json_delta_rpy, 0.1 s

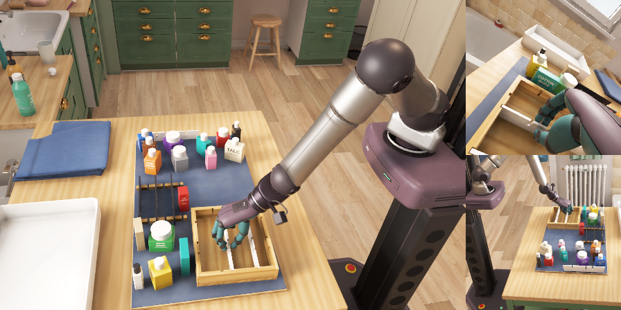R 561 114 56, 10 11 -99, 99 -9 9, 9, tips 15 34 124, 23 58 125, 6 58 125, -10 42 57, -22 41 51. Base. Camera 707 745 872, -17 -76 -63, -98 17 6

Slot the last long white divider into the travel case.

{"arm": {"grip": 0.10, "ring": {"ring_x": 0.1, "ring_y": -0.5, "ring_z": 2.1}, "little": {"little_x": 0.0, "little_y": -0.1, "little_z": 1.1}}}
